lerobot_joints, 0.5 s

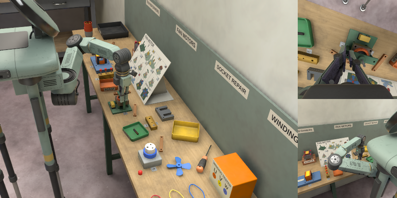R joints -76 102 65 137 64 98 -84, 518 20 93, 0 0 -100, -31 95 0, 7. Torso joints 618. Base. Camera 186 -1276 1037, 28 77 -58, 95 -32 3
{"j1.pos": -75.7, "j2.pos": 101.9, "j3.pos": 64.9, "j4.pos": 137.0, "j5.pos": 63.5, "j6.pos": 97.5, "j7.pos": -84.0, "grip.pos": 6, "t1.pos": 618.4, "forward.pos": 0.0, "left.pos": 0.0, "turn_left.pos": 0.0}

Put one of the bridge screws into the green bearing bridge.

{"j1.pos": -77.0, "j2.pos": 102.2, "j3.pos": 65.1, "j4.pos": 136.7, "j5.pos": 63.5, "j6.pos": 97.4, "j7.pos": -22.2, "grip.pos": 0, "t1.pos": 618.5, "forward.pos": -0.1, "left.pos": 0.0, "turn_left.pos": 0.0}
